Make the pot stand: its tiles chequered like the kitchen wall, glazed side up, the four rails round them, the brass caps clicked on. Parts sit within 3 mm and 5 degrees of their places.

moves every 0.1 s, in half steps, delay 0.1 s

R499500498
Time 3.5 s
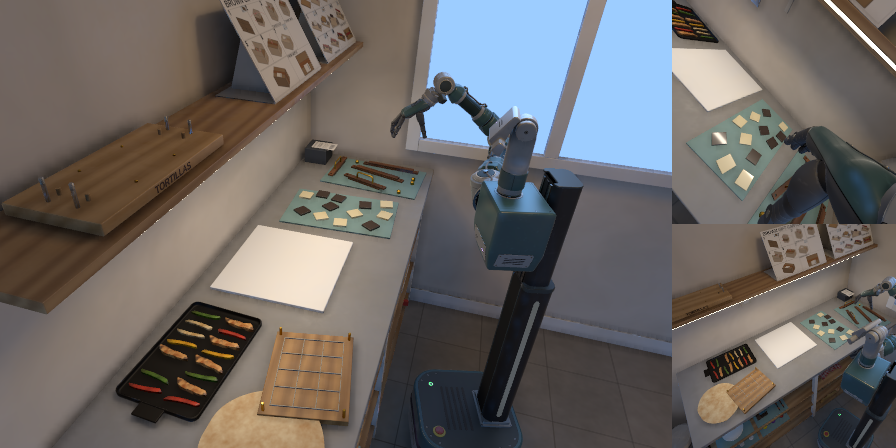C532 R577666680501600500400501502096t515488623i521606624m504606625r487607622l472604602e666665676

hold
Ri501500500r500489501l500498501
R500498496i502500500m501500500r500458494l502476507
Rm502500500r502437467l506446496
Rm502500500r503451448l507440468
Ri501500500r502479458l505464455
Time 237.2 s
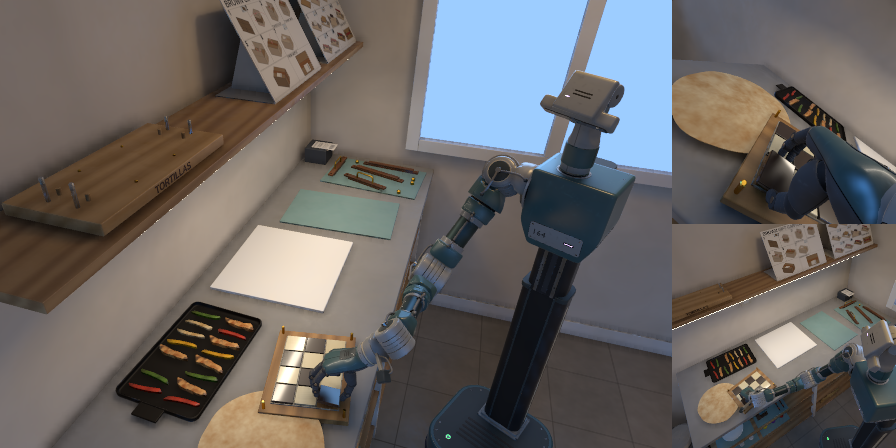C532 R507739442480598492403481511047t516515624i524578625m506578625r490543556l478542551e577706519

Rt499512499
hold
hold
Rt500506499i500495499m500496499
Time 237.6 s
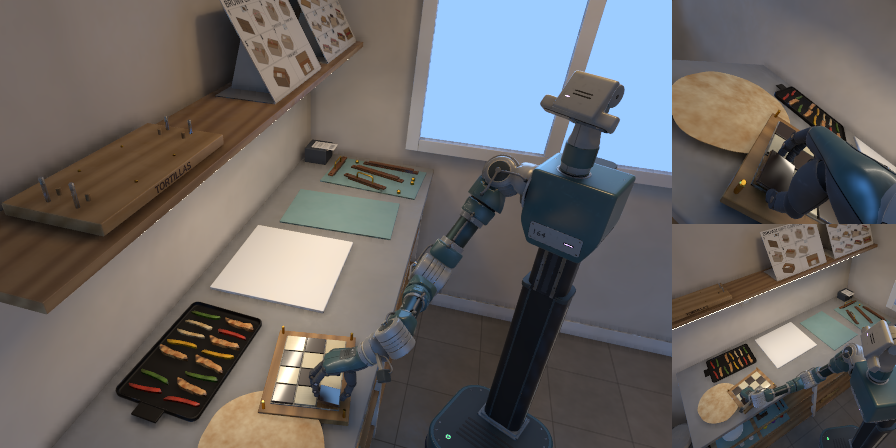C532 R507739442480598492403481511047t517516624i524578625m506578625r490543556l478542551e577706519

R505502502t500500499i500500501m500499500
Rt500499500i500501500m500501500
Rt500498500i500501500m500501500
R503500501t500498500i500501499m500501499
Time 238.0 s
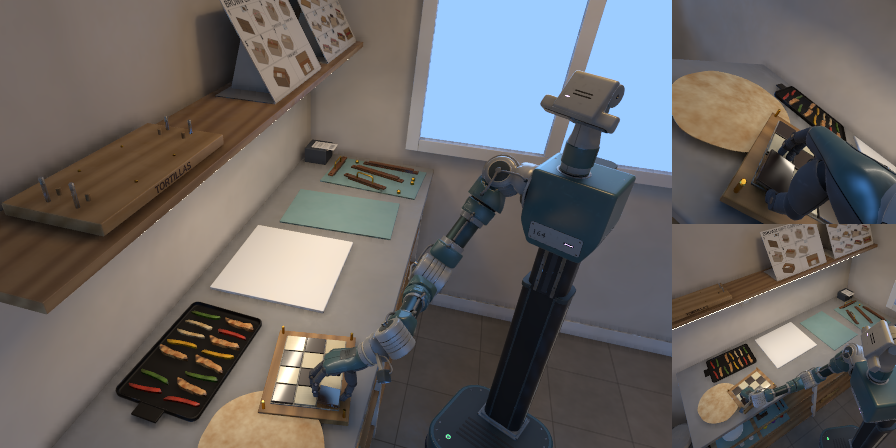C532 R507739443480598492403481511050t517515624i524580626m506580625r490543556l478542551e577706519

Rt500497500i500502500m500502500
Rt499494500i499506500m500506500r500498503l500499503
Rt499495500m500505500r500497504
Rt499497500i500503500r500498506l501498506
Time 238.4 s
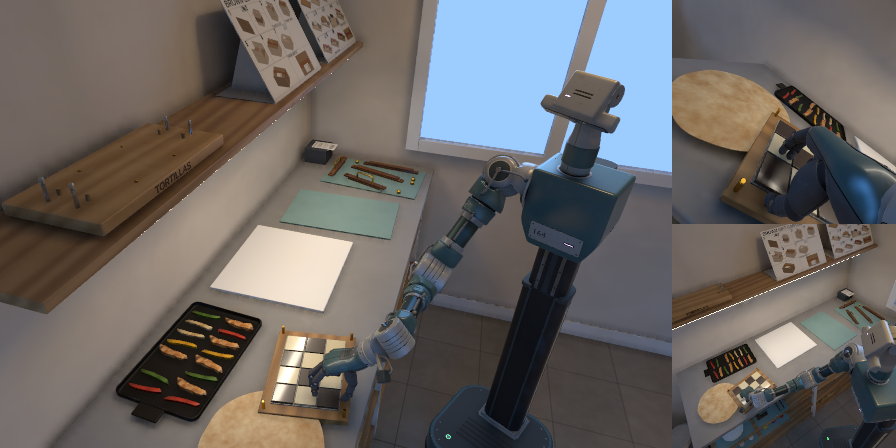C532 R507739443480598493403481512060t516510624i524584626m507584625r490542558l478541552e577706519

Rr500500504
Rr500500503l500500503
Rt499500500r500500502l500500502
Rr500500502l500500502
Rr500500502
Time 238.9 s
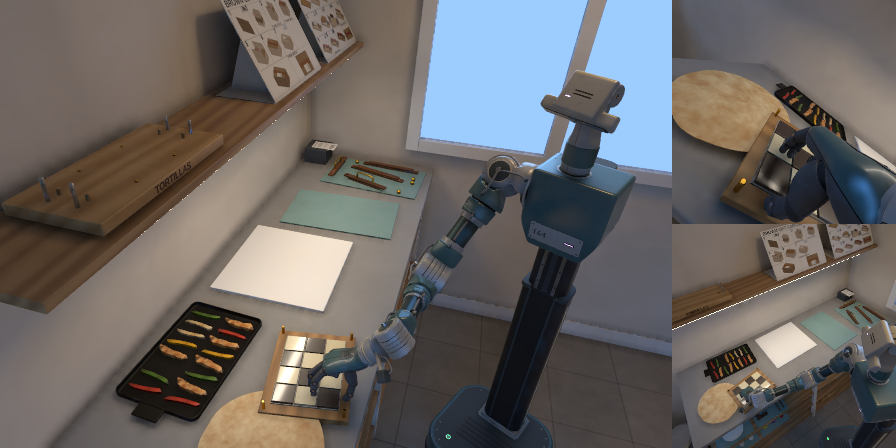C532 R507739443480598493403481512063t515508624i524586626m507586625r490540564l478539558e577706519

Rr500500502
Re486492503
Re470482511
R503498501e459474517
Re457470516
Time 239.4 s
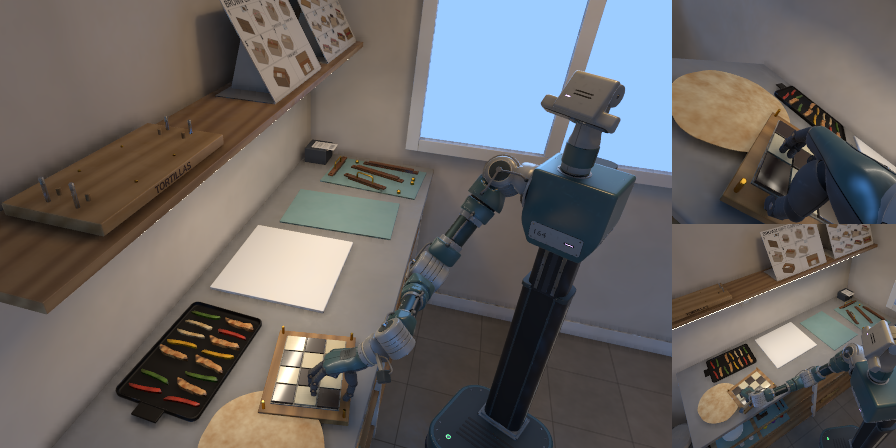C532 R507739443480598493403481512063t515508624i524586626m507586625r490540566l478539559e574705520

Re456468514
Re459466511
Re463466509
hold
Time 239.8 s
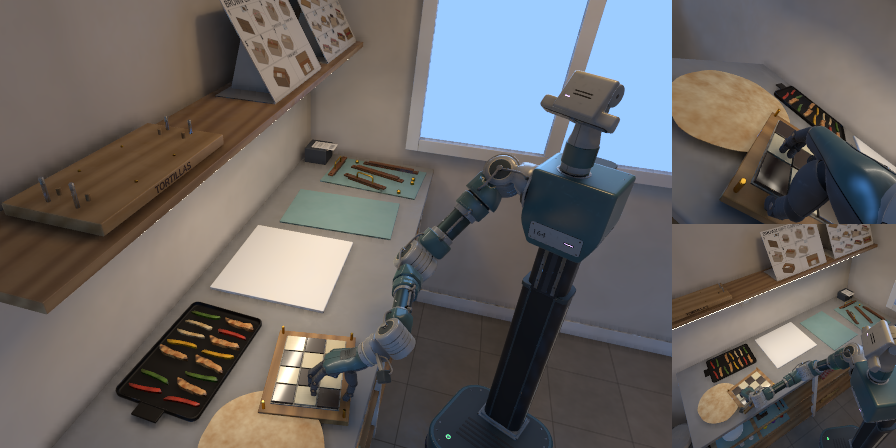C532 R507739443480598493403481512063t515508624i524586626m507586625r490540566l478540559e565698524

hold
hold
R503486503t500503500i500498500m500498500
R503474509t500509500i500493500m500492500e488490509
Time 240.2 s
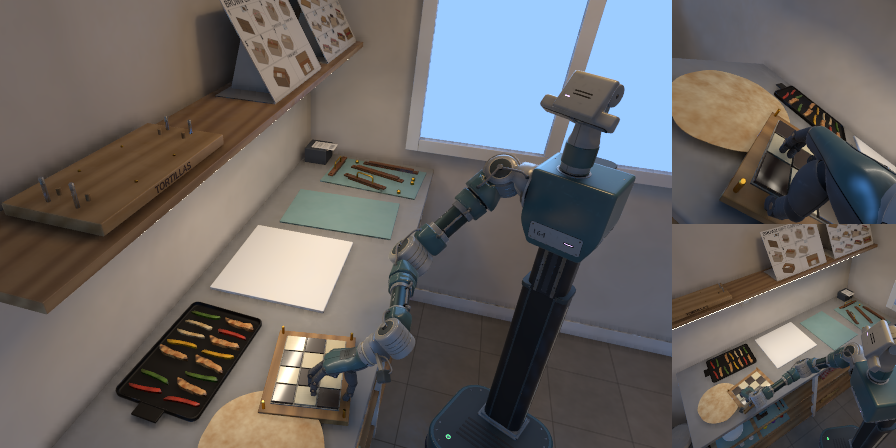C532 R507739443480598493403481512063t515508624i524586626m507586625r490540566l478540559e562696525

R500460523501504497500t500513500i500488500m500488500e483488517
R500452540501510497500t500506500i500492500m500492500e484490525
R498454565500514496500t500504500i500498500m500499500r500500499e484494542
R500462585502518495500t500499500i500497500m500499500r500499500e485496557
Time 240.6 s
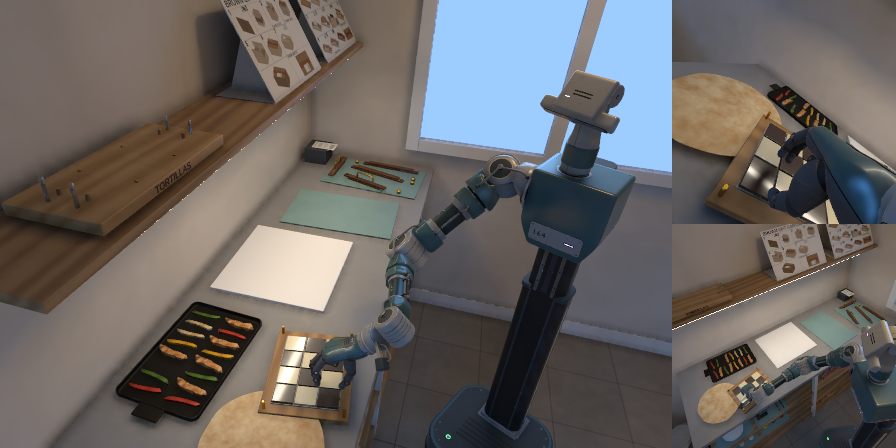C532 R506732448481598493403482515042t515519624i524575626m507575625r490540566l478540559e560694528

R499474601502520495500t500503500m500497500r500500501e488498564
R498482603502522493500m500498500r500501500e492498569
R499488605502524493500t500501500m500499500r500501500e493496569
R499488605502526493500t500502500i500498500m500499500
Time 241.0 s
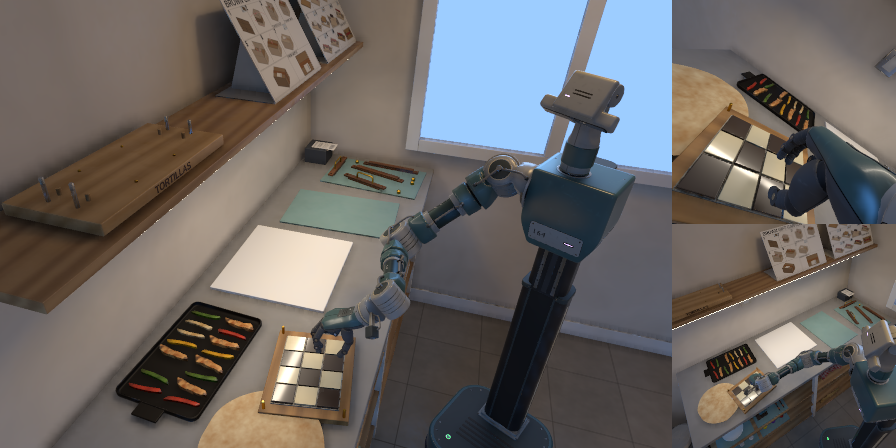C532 R506726468484599497405486528038t515521624i524573626m506573625r490540566l478540559e557694543

R497490608502526493500t500507499i499496499m500497499r500500498l501500499
R497490608501524491500t500501500i500499500m500499500r500499500l501500500
R499490605501524491500i500501500
R499488605501526491500r500500501
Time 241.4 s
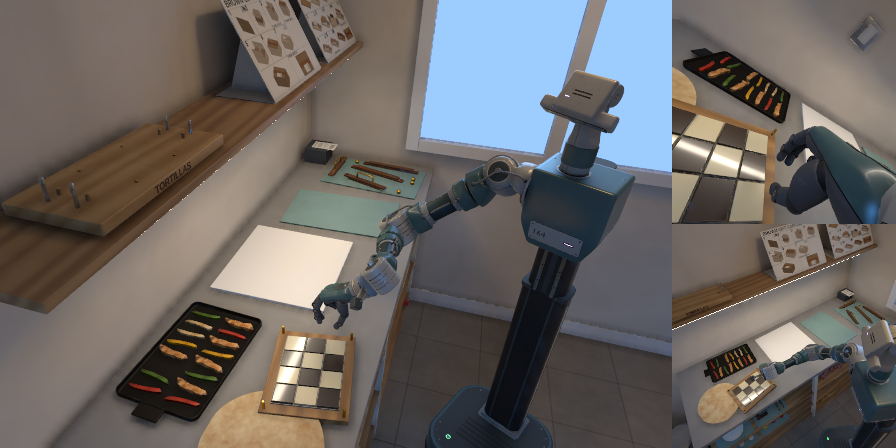C532 R505724488488599499411490543031t515525624i523570625m506571624r490541565l479540559e557692558

R497490606502526493500e503476571
R497490608500524494500
R497488608500524494500
R499488605500522494500
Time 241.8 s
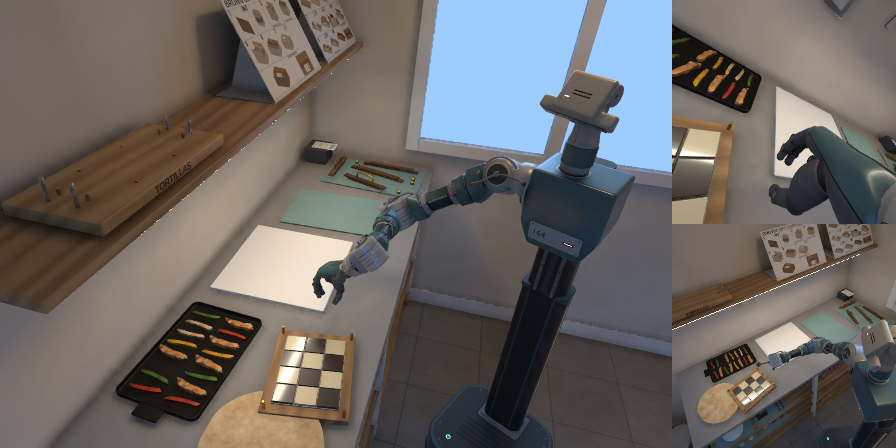C532 R504721514494600501421495561035t515522624i524571625m506572625r490540566l479540559e558688574

R498490599500520494500
R500492592498518494500
R501492577499514496500
R501492559501508497500
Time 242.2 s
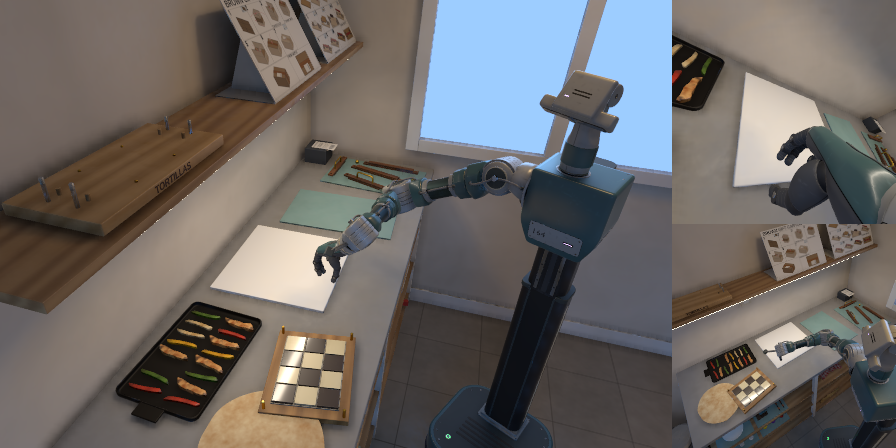C532 R503720535499600500431499572035t515522624i524571625m506572625r490540566l479540559e561681589

R501494538502504499500
R501496521500502500500
R501498508e502488510
hold
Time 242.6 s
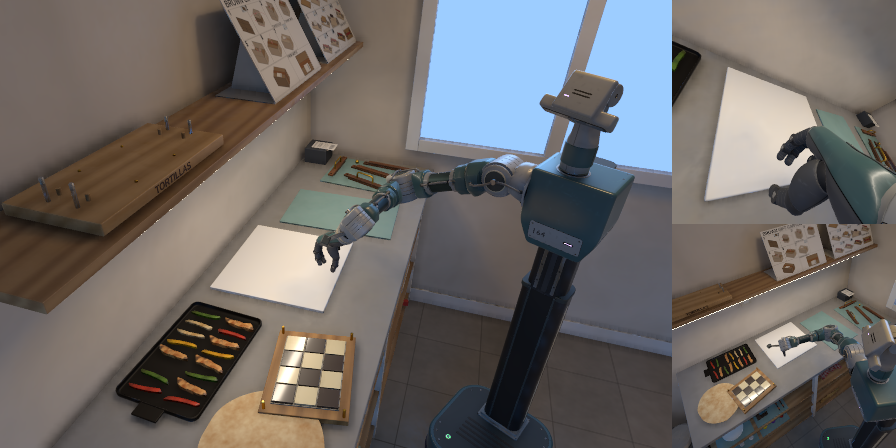C532 R503718544500600500434500575035t515522624i524571625m506572625r490540566l479540559e564677596

hold
hold
B499499500
B495497497
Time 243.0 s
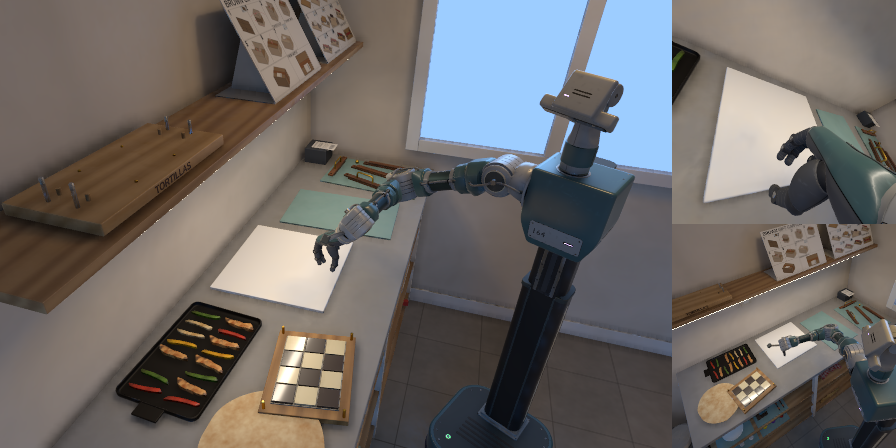C532 R502718544500600500434500575035t515522624i524571625m506572625r490540566l479540559e563676596

B488492491
B478486484
B468480478
R505498507 B460475473
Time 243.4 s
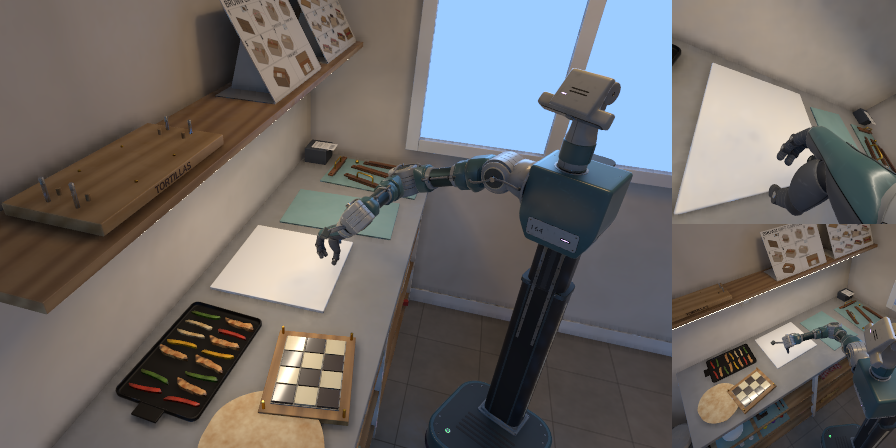C532 R504719556500600500436500577035t515522624i524571625m506572625r490540566l479540559e566675604

B454471469
B449468465
B445466463
B443465461
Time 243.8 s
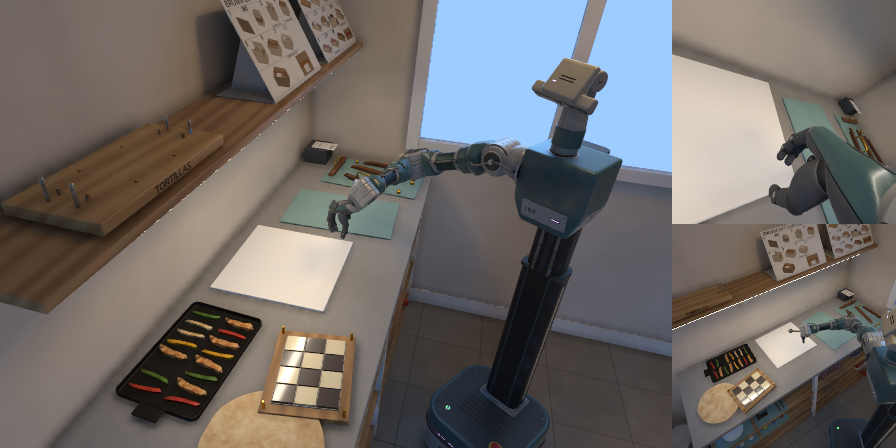C532 R513719596500600500444500583035t515522624i524571625m506572625r490540566l479540559e578675635

B442465461
B443465461
B446467463
B450469466
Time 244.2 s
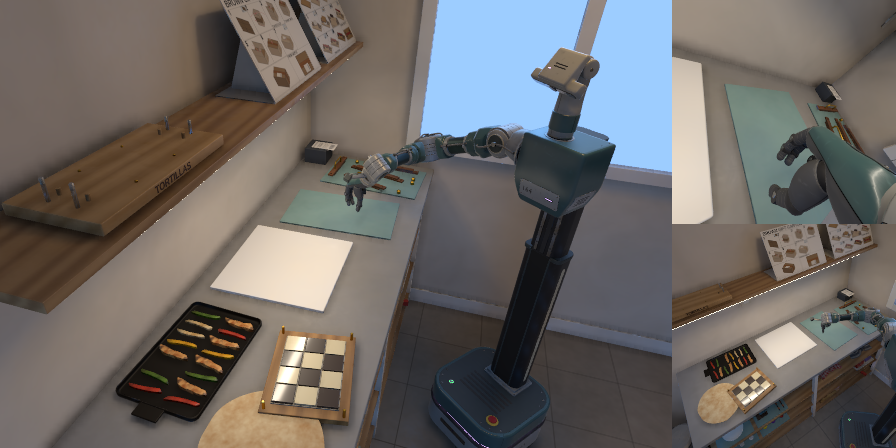C532 R528718641500600500454500589035t515522624i524571625m506572625r490540566l479540559e597675672

B456472470
B463476474
B470481479
B479487485
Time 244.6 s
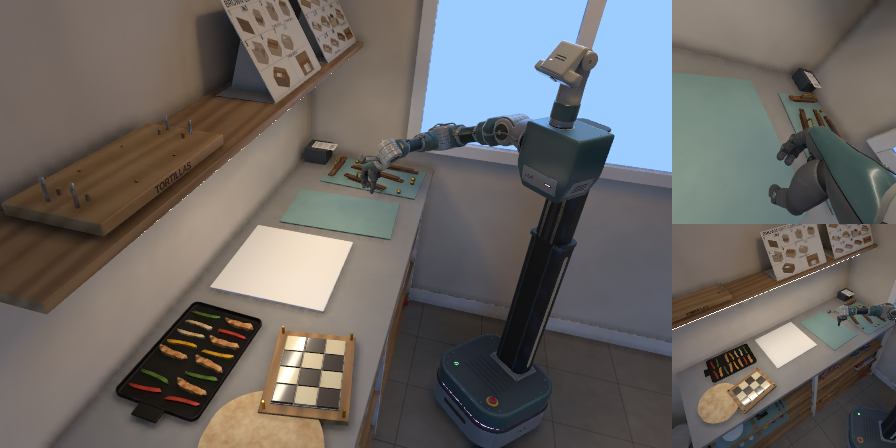C532 R543718674500600500462500592035t515522624i524571625m506572625r490540566l479540559e615676700

B488492492
hold
hold
hold
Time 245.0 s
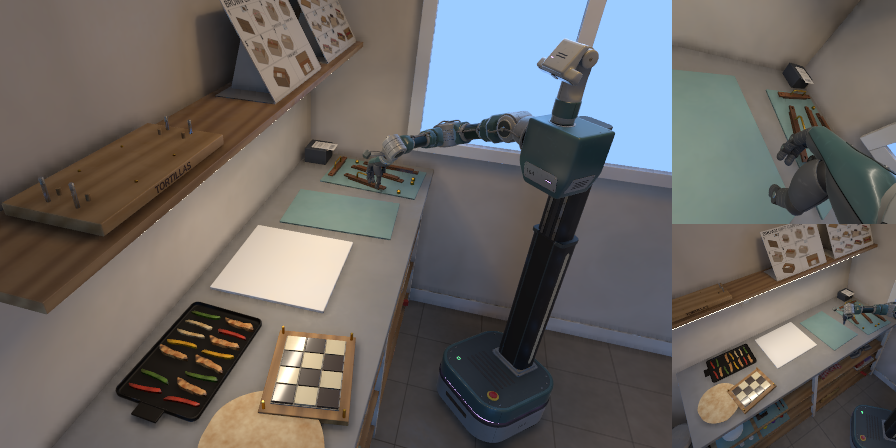C532 R547718681500600500464500593035t515522624i524571625m506572625r490540566l479540559e622676709

hold
hold
hold
hold
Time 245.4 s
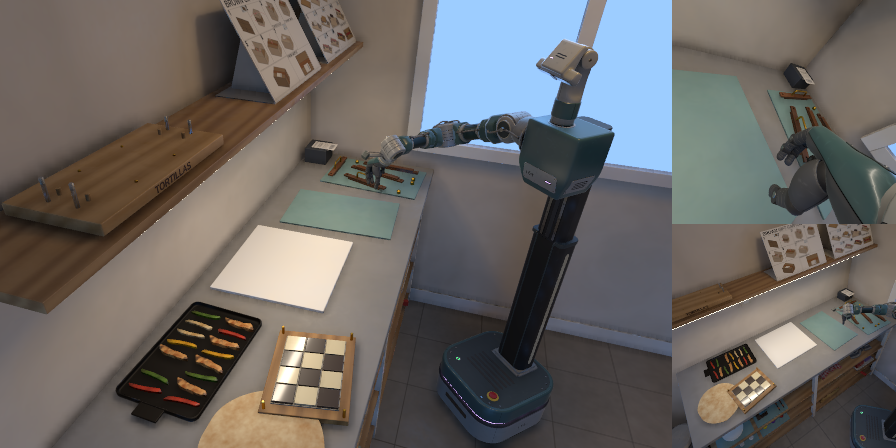C532 R547719681500600500464500593035t515522624i524571625m506572625r490540566l479540559e622676708

hold
R506500511
R512502526
R519504546500504500500
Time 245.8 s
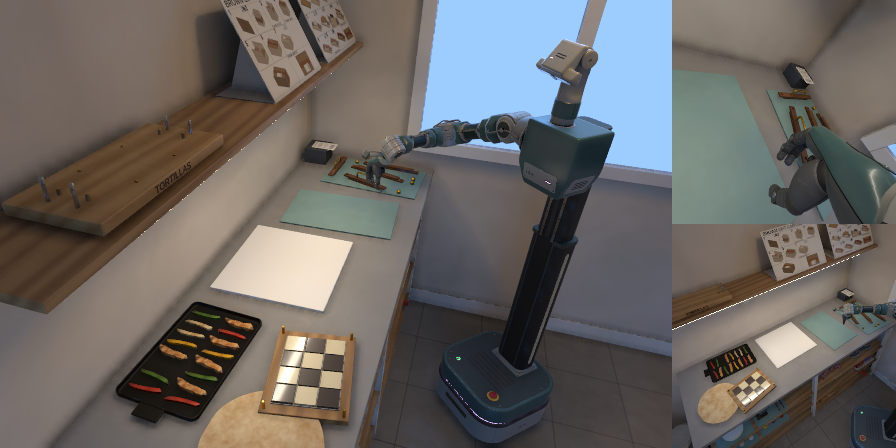C532 R547719683500600500464500593035t515522624i524571625m506572625r490540566l479540559e622675709

R525506561500510500500
R530508581500516500500
R533508594500520500500
R536510604500524500500
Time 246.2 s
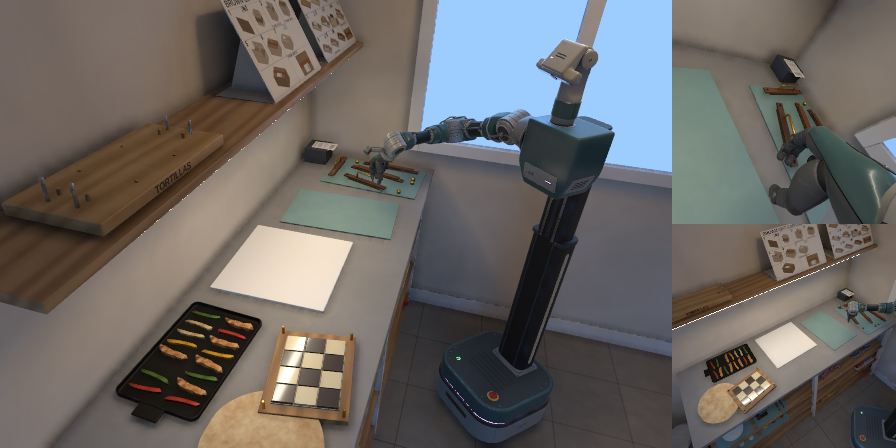C532 R552720697500600499472501596035t515522624i524571625m506572625r490540566l479540559e630673714

R539510605502524499500
R539510605503526501500
R536512604503526501500
R536512604502528499500e531506503
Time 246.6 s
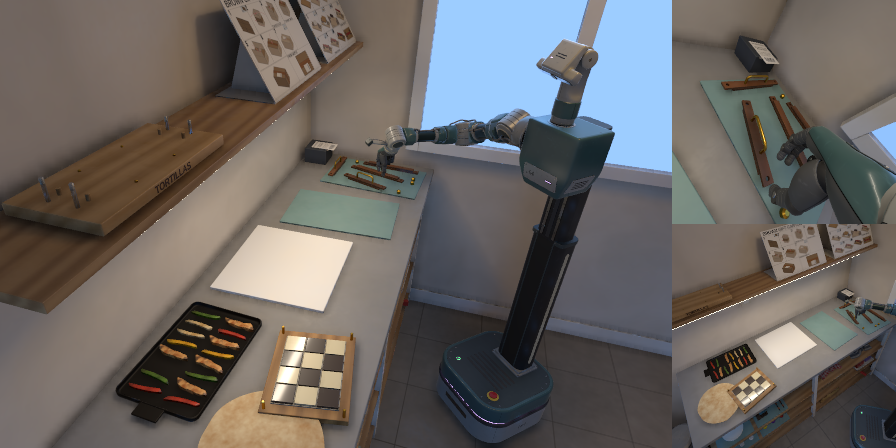C532 R558722717500600499487501599035t515522624i524571625m506572625r490540566l479540559e642677716

R536512604502528499500e523500504
R536510604502526499500e516500503
R536510604502526499500e511500502
R536510602502526499500e503498501
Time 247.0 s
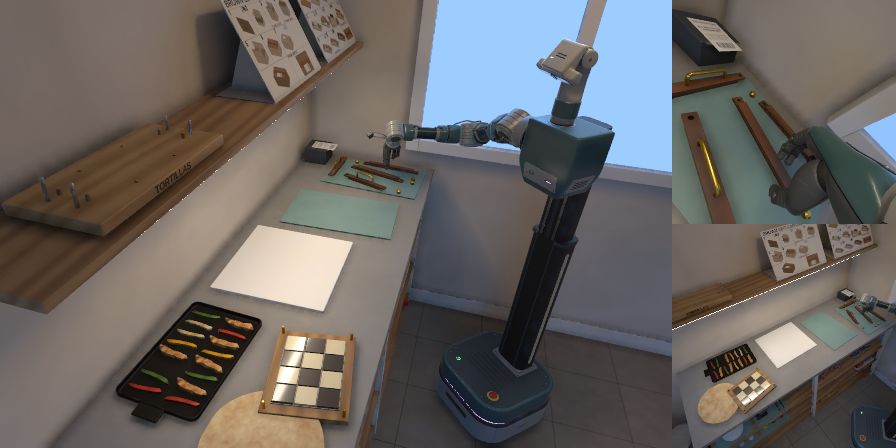C532 R566725743500600499509501600035t515522624i524571625m506572625r490540566l479540559e648678717

R535512600501526502500e496496501
R532516593501522502500e490494502
R531518582502518499500e484492502
R523520566502516499500e478492499
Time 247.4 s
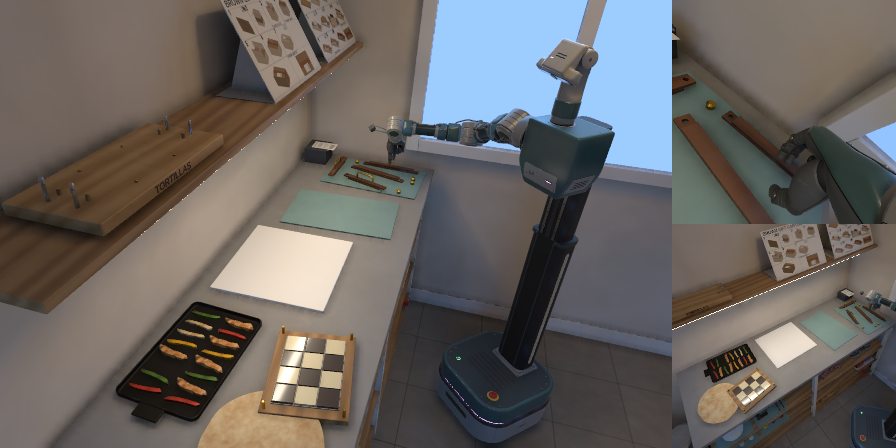C532 R573728762500600499525501597035t515522624i524571625m506572625r490540566l479540559e649677717

R518522553503512501500
R514524537503510501500
R512522526502506499500
R507518514
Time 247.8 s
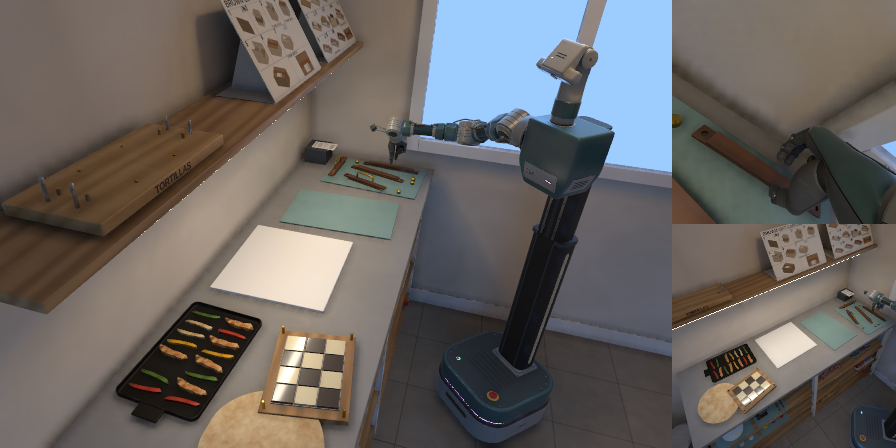C532 R577734776500600500535500594035t515522624i524571625m506572625r490540566l479540559e646677717

R505514507
R503510501
R501506497
R501504497500502500500
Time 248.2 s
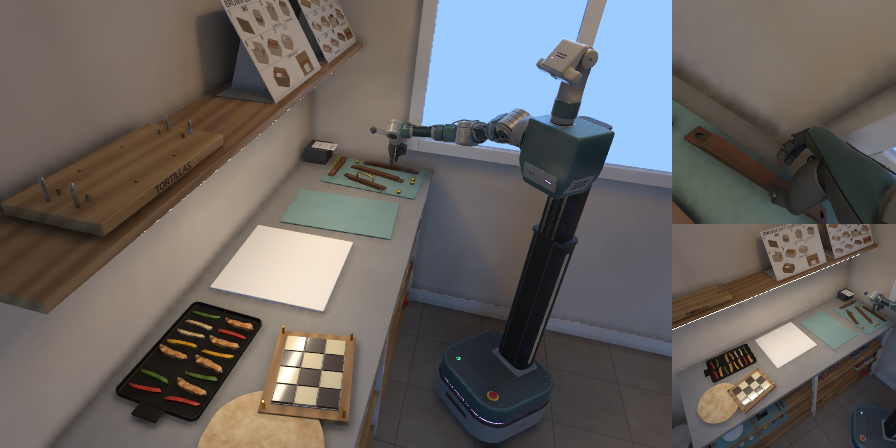C532 R577737778500600500535500594035t515522624i524571625m506572625r490540566l479540559e644677716

hold
hold
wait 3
R503500497
R502500493
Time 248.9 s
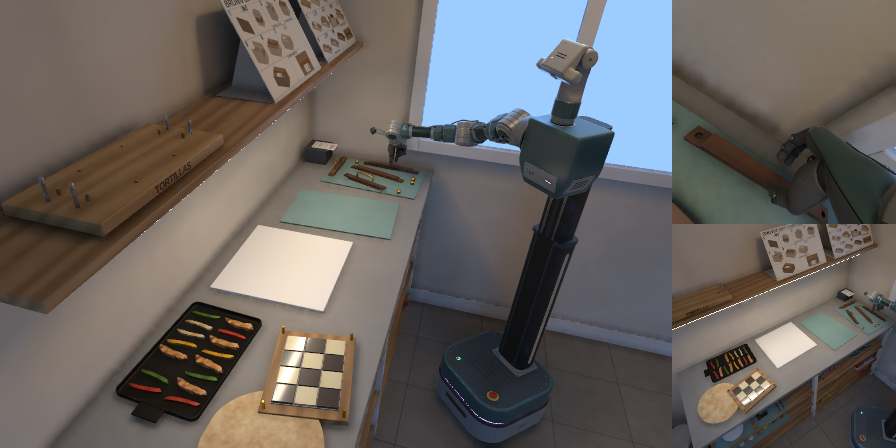C532 R577737778500600500536500593035t515522624i524571625m506572625r490540566l479540559e644677716

hold
hold
hold
R496504495
R491510493
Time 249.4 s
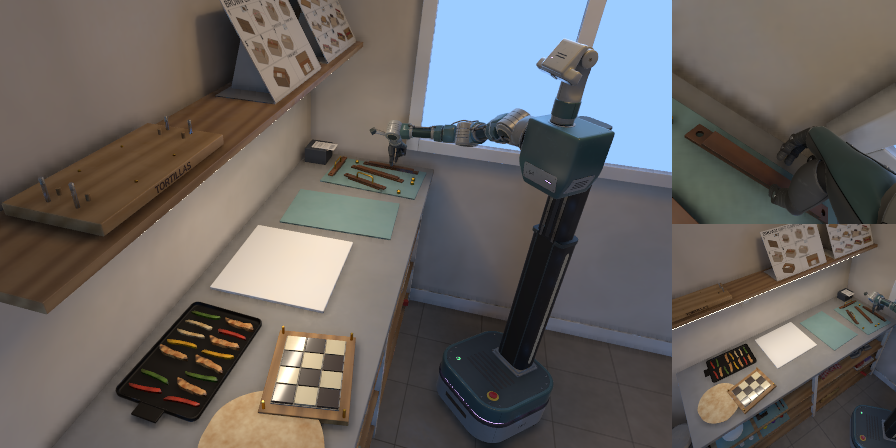C532 R577738777500600500536500593035t515522624i524571625m506572625r490540566l479540559e644678716

R491516493
R495518491
R498516494
R501510497
